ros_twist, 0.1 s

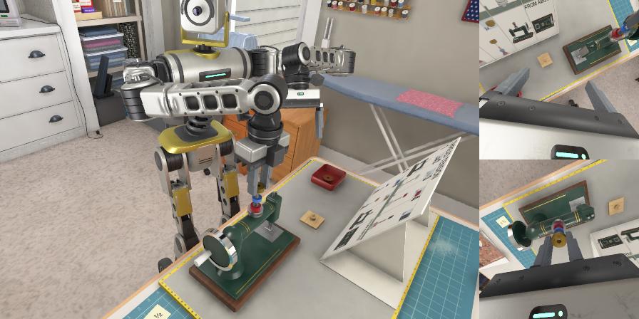R 567 -151 1112, 0 0 -100, -16 99 0, 27. L 462 57 1133, 45 -18 -88, -37 -93 0, 110. Base. Camera 967 -491 1519, -68 49 -55, 55 83 6

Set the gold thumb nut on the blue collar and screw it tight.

right_twist: {linear: {x: -0.006, y: -0.003, z: -0.016}, angular: {x: 0.00, y: 0.00, z: 0.00}}
right_gripper: {position: 0.018}
left_twist: {linear: {x: 0.000, y: 0.000, z: 0.000}, angular: {x: 0.00, y: 0.00, z: 0.00}}
left_gripper: {position: 0.110}
cmd_vel: {linear: {x: 0.000, y: 0.000}, angular: {z: 0.00}}
